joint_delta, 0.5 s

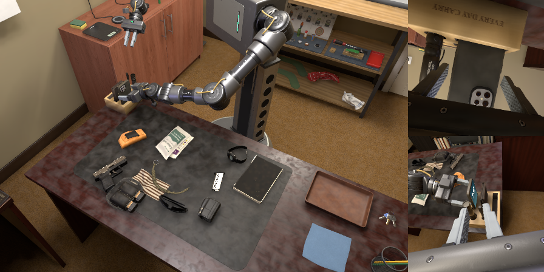R joints 89 78 -100 129 -26 -12 -90, 512 -304 1030, 63 53 -57, 64 -77 0, 24. L joints 55 5 -82 67 -12 -6 55, 620 -167 862, 40 -83 -39, 90 43 1, 90. Torso joints 753. Base. Camera 1009 1060 1890, -39 -55 -74, -82 57 1

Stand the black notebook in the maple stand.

R500501500499500502499500 L520609507689472425551500 B500500500
